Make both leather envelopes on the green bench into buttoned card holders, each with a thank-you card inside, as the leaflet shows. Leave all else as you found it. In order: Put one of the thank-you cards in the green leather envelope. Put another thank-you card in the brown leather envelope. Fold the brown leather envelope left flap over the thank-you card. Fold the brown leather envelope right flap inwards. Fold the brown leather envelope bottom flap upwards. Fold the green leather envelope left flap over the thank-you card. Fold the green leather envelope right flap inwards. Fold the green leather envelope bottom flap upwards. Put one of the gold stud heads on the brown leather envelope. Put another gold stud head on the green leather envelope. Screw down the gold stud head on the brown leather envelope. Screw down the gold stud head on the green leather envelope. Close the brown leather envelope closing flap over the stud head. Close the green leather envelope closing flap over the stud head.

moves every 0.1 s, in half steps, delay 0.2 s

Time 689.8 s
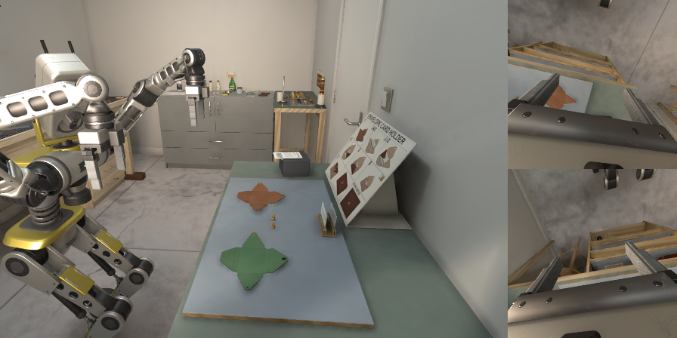C522 R412574420500600500505500600110e349539393 L450561518500600500505500600110e395541549

hold
R500496500 L500496500
R500488500e500488500 L500488500e500488500
R500476500e500474500 L500478500e499474502
R500466500e500464500 L500464500e499462502
R500456500e500458500 L500454500e501460496
R500446500e501454503 L500446500e497456484
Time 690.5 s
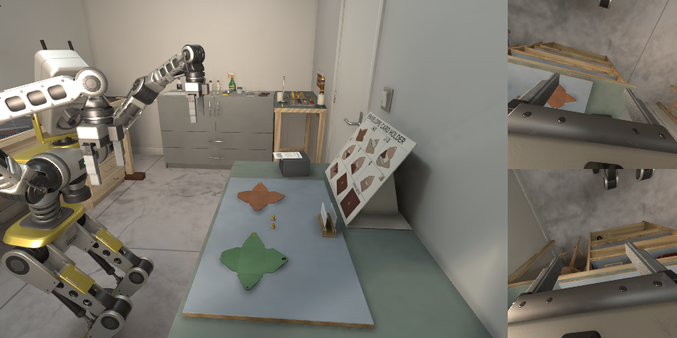C522 R412570420500600500505500600110e349537393 L450558518500600500505500600110e395538549

R500448500e501454503 L500450500e495454483
R500456500e499456502 L500454500e496456492
R500460500e500458500 L500458500e500458500
R500458500e500458500 L500458500e500458500
R500460500e501460498 L500460500e501460504
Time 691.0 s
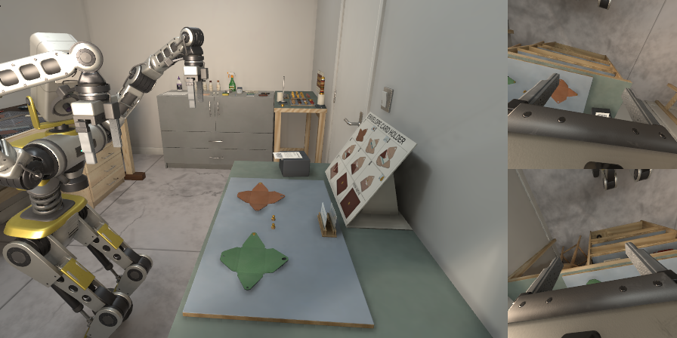C522 R413557420500600500505500600110e349525394 L450545518500600500505500600110e394526547

R500460500e500460500 L501460498e501460503
R500460500e500458500 L502460501e500458500
R500458500e500458500 L500458500e500458500
R500460500e500458500 L500458500e501458503
R500458500e500458500 L500458500e500458500
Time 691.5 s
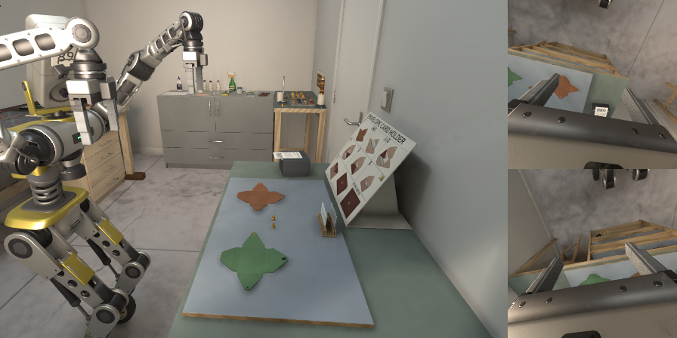C522 R412546420500600500505500600110e349514394 L450533518500600500505500600110e394515547

R500458500e500458500 L502458501e500458500
R500458500e500458500 L500458500e499458502
R500460500e500458500 L500460500e499458502
R500462500e501460498 L500462500e502460507
R500468500e499462496 L500468500e505460517
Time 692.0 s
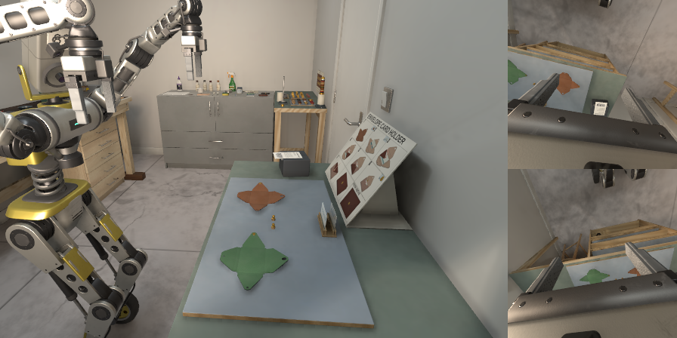C522 R412535420500600500505500600110e349502393 L450522518500600500505500600110e394504547

R500480500e499472496 L500480500e503470516
hold
hold
hold
hold
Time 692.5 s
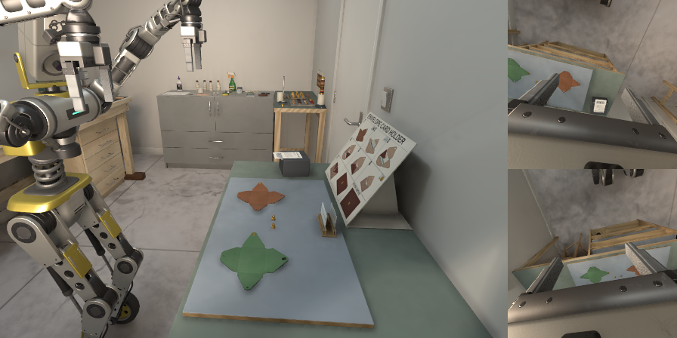C522 R412529420500600500505500600110e349494393 L450517518500600500505500600110e395495550

hold
B500500499
B500500491
B500500477
R499500497 L499500497 B500500462
L499500496 B500500449
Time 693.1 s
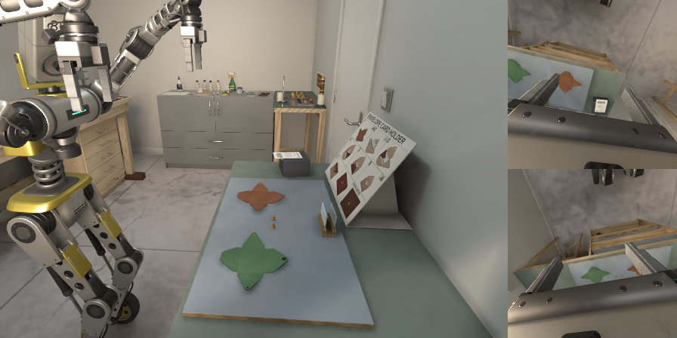C522 R411529418500600500507500600110e348494393 L450516516500600500506500600110e395496549

B500500438
R498500499 B500500431
B500500427
R498498499 B500500427
B500500431
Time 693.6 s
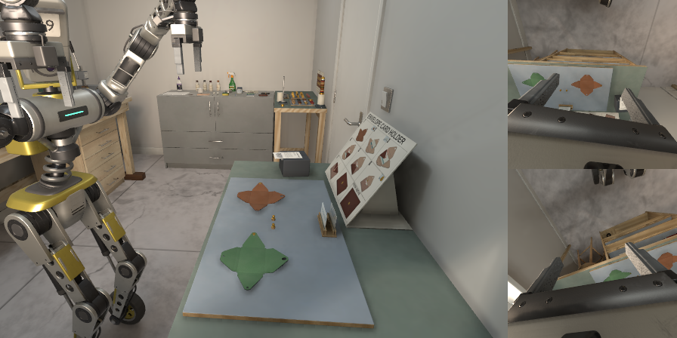C522 R392529402500600500528500596110e326494390 L451517489500600500528500596110e404496534

B500500438
B500500447
R502500501 B500500459
B500500474
B501500489
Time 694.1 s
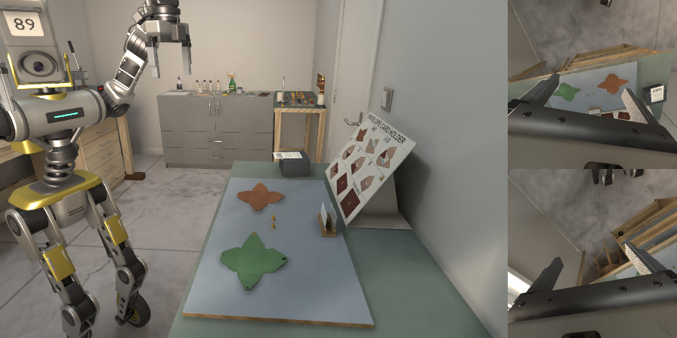C522 R367529390500600500549500587110e300494394 L445516460500600500549500587110e410496515

R504500501 L503500503 B508500490
R504500501 B522500477
R503502497 L503502497 B538499459
L503504491 B550497446
R500502494 B556497439
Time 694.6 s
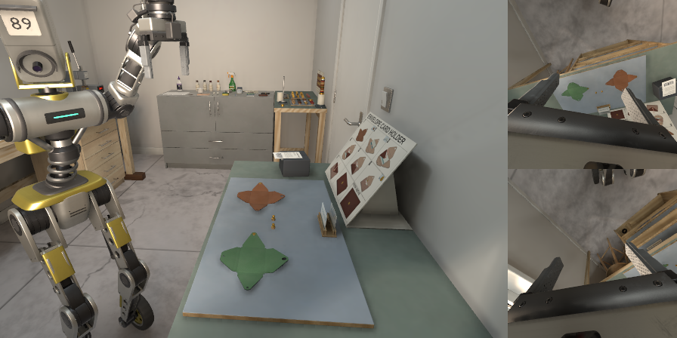C522 R364529385500600500556500583110e296494394 L447516449501600499556500583110e414496506

B556497438
L497498501 B551497443
B541498455
B527499470
L498498506
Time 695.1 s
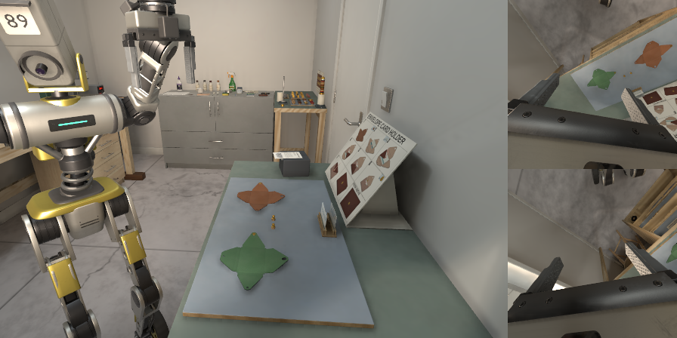C522 R361529361500600500572500569110e296494386 L456517406500600500572500569110e436496470

R500498506 L499496508 B503500505
R500498506 B505500519
B512500531
R506502496 L508506496 B517501543
R505500498 B522501553
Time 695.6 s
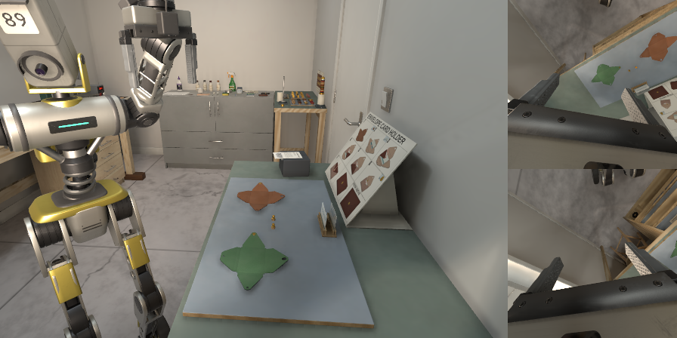C522 R365529357500600500572500569110e299494382 L460516402501600499572500569110e441496462

B525501562
B528502569
B530502574
L501500503 B531502576
R501500503 L501500503 B530502577
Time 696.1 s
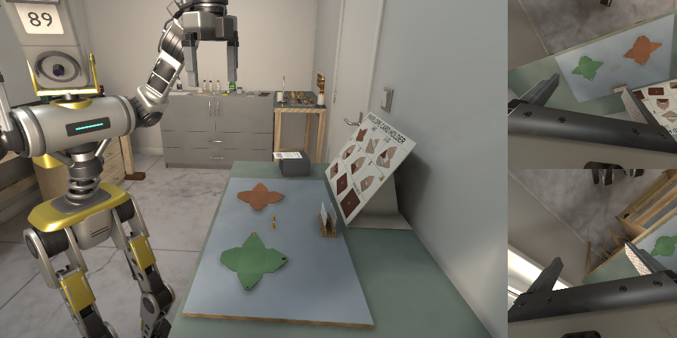C522 R401529353500600500555500583110e328494365 L483516418500600500555500583110e451496472

B529502575
R499500502 B528502571
B526502565
B522502557
B518501547
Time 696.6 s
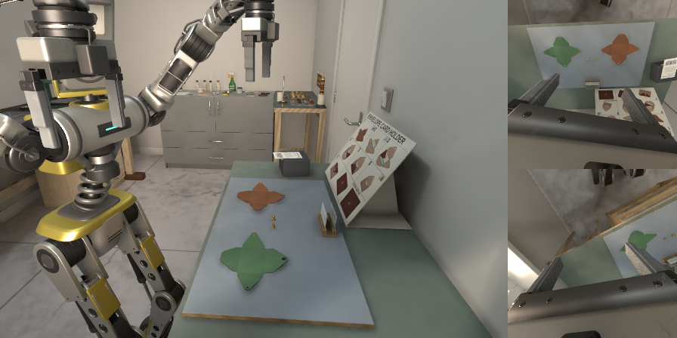C522 R444529359500600500530500595110e372494350 L506516445500600500530500595110e460495488

B514500536
R497500497 L497498497 B510500524
R497500497 B504500511
L499500497
hold
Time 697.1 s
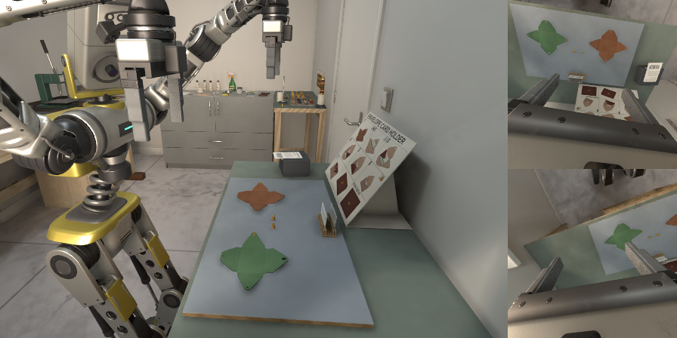C522 R466529367500600500517500599110e398494348 L514516460500600500517500599110e463496498

hold
hold
hold
hold
hold
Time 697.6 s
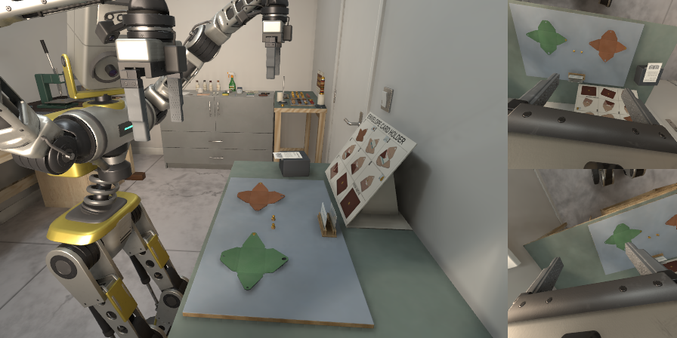C522 R465529367500600500517500599110e398494348 L514516460500600500517500599110e463496498

R501500498
R499500496501502498500
R500500489504504495500
R500498483507506492500
R500498477508508490500
R500498470509510488500
R500500466512510485500e470524478
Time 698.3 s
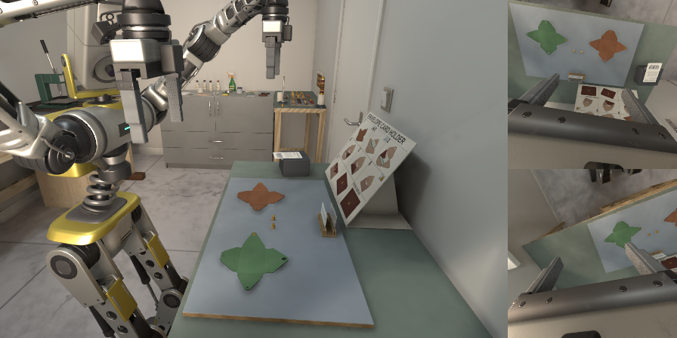C522 R465529365503600503519497598110e397496346 L514516460500600500517500599110e463496498

R499502461515512482500e467530475
R501504458518514481500e466538471
R502508454518516481500e467546467
R505512453520516480500e467554467
R506516453523516477500e467562467
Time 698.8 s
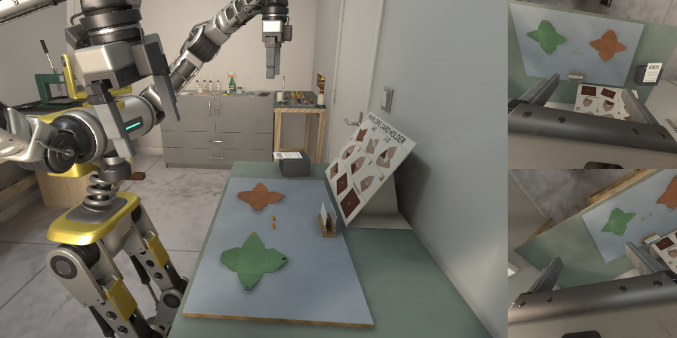C522 R465529356519597514528481594110e389504339 L514516460500600500517500599110e463496498

R509520457526514475500e472572466
R514522461526514475500e480578467
R522528463528512476500e488584470
R529530472530510475500e495590473
R538532482532510476500e506594477
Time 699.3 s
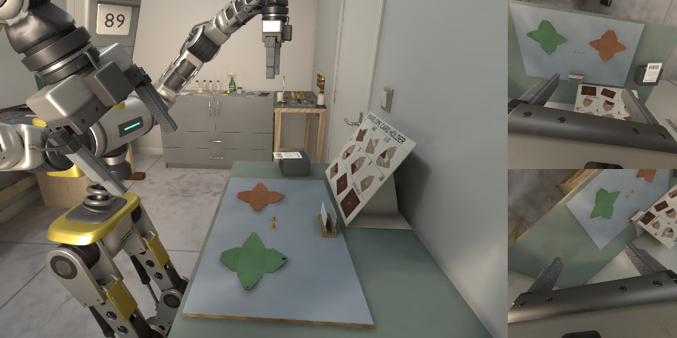C522 R467534344541586530534455582110e381521330 L514516460500600500517500599110e463496498

R546532496532506476500e518594481
R557532508532502476500e528598489
R566526524532500476500e545598493
R573520539532498478500e561596501
R579512557531494479500e571586509
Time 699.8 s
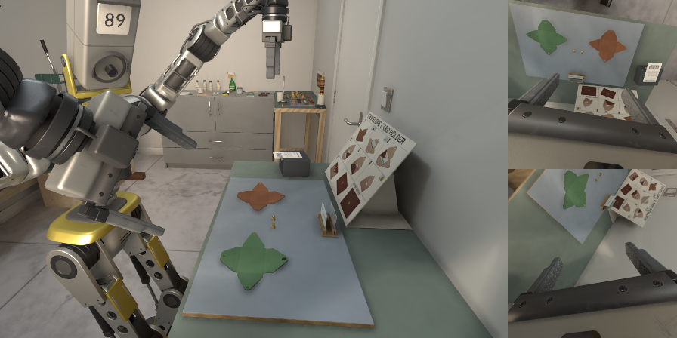C522 R478542340561562549525426562110e385546325 L514516460500600500517500599110e463495498

R585512571528490482500e581574517
R587514587524488487500
R590524603519486494500
R590538620511484504500
R587556634500482513500
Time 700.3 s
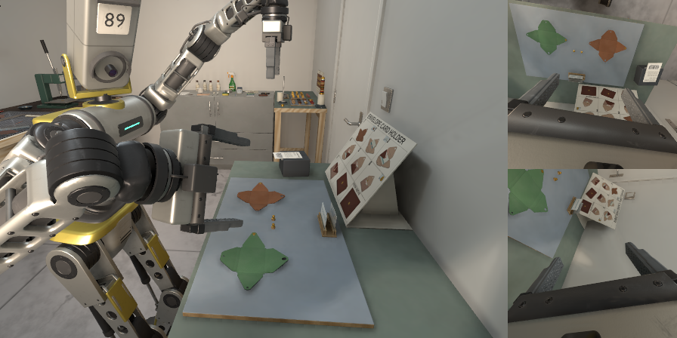C522 R500546357565535567507409541110e405568328 L514516460500600500517500599110e463496498

R578572641489482519500
R564582639479484522500
R550584631470484523500
R536580622463486520500e579476557
R527574612458488515500e571468556
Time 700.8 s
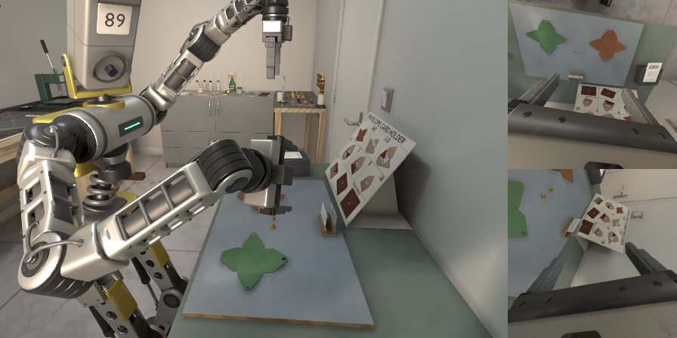C522 R522562392549544575511411545110e433574342 L514516460500600500517500599110e463496498

R521568599455488511500e564464558
R517560587455490507500e559462560
R514550573454492502500e551462559
R512542560454494498500e544462559
R513534547455496494500e536460554
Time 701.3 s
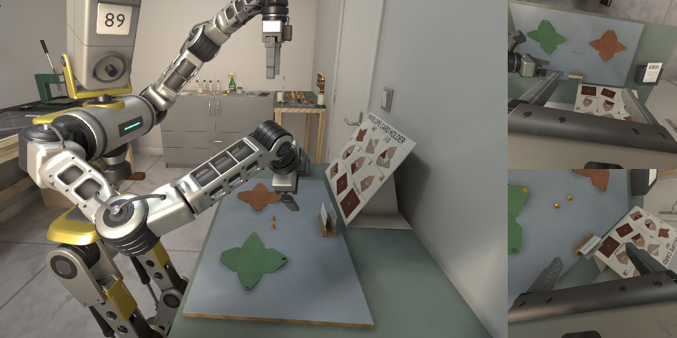C522 R529580422533575557514436576110e452565358 L514516460500600500517500599110e463496498

R512524536458496493500e530458551
R513516528461498490500
R515510523464498489500
R513506516468500488500e515470540
R513500511473500488500e512466532
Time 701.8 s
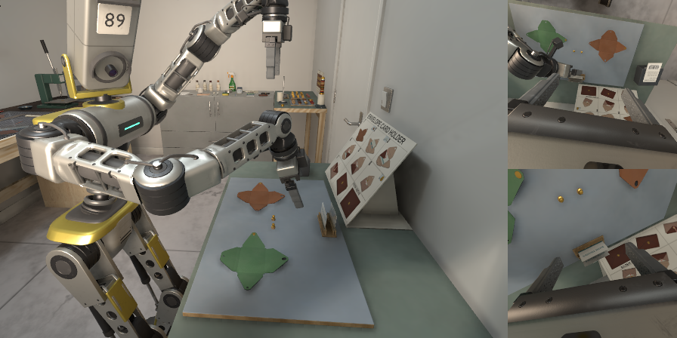C522 R533589434536590525509471595110e462555373 L514516460500600500517500599110e463496498

R512496507476500489500e510474531
R511496506480500491500e506482525
R508496503484500492500
R506496502489500494500
R502498501494500498500
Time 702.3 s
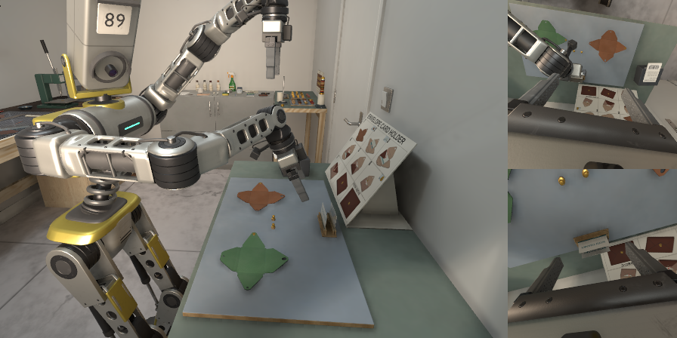C522 R536589437545590502507495600110e465548382 L514516460500600500517500599110e463496498

hold
R500500500
hold
hold
R500502500500500500490 L504506512499500497490
R502502501 L511516529499498496500
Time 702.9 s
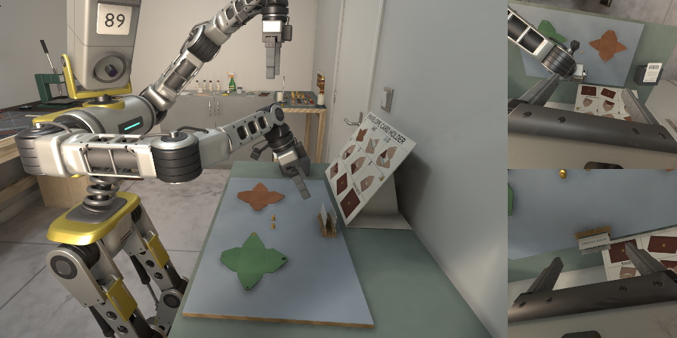C522 R537588437547588497507500600110e466547384 L514516460500600500517500599110e463496498

R504506501 L522530557500498489500
R504508499 L531546577499498485500
R504512499 L539564587498496482500
R506516500 L543580582496496482500
R508520501 L544594565496496482500
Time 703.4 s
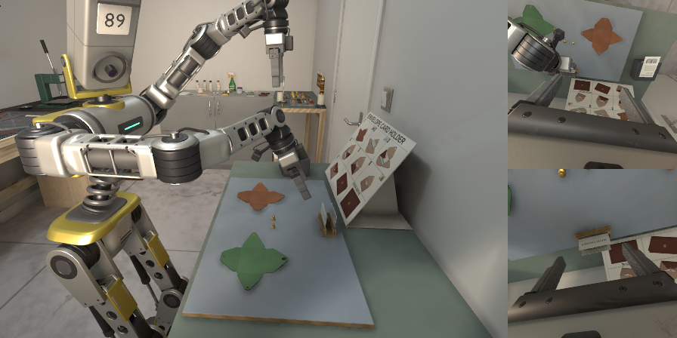C522 R538590437547588497507500600100e466547384 L519524473509600499515499599100e462494513

R509520499 L546604549498496482500
R510522497 L545612527499496480500e516546555
R511524498 L543616509499496480500e525554543
R511524500 L542616496499496480500
R511522500 L542616490497496480500
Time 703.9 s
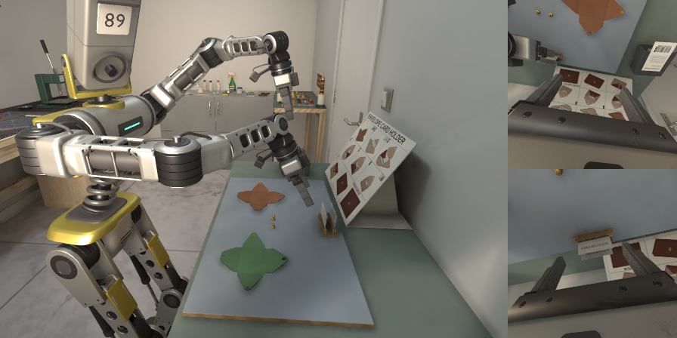C522 R540595437547588497507500600100e466550385 L531552486527596498511499599100e463503536

R509518499 L539616487497496480500e530550505
R506516500 L539616487498496482500e533556497
R506514500 L539610487497498484500e534560493
R504510499 L535598487498498487500e531558490
R503506499 L524570492e523544489
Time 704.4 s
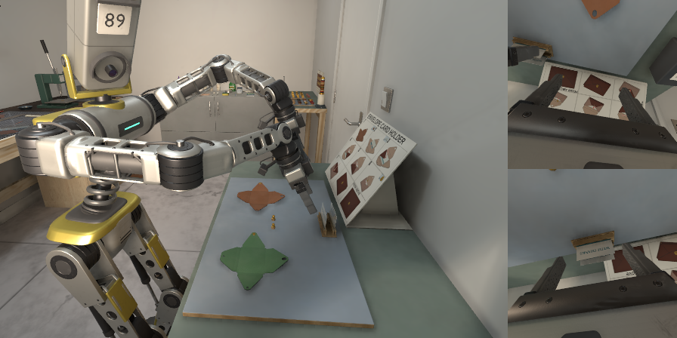C522 R542600437547588497507500600100e466552387 L542583484543590497507500600100e471516539

R500504500 L515542495
L508518496
hold
hold
hold
